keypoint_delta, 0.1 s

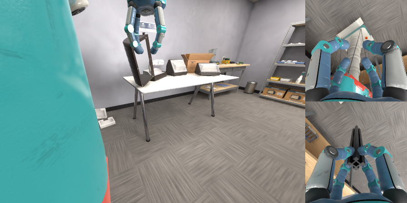R 332 -72 21, 0 100 0, 75 0 67, 11, tips 0 -12 122, 12 0 122, 0 13 122, -13 0 122. L -15 -17 291, -1 100 1, 73 0 68, 35, tips 0 24 123, 24 0 123, 0 -25 123, -24 0 123. Base. Head 57 24. Camera 1126, 0 41 91, 100 0 0

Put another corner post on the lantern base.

R500500500508499508491499492t500530475i461498462m501461462r538498464 L500500500504500503497500497t500499500i500500500m500499500r500500500 B544502451
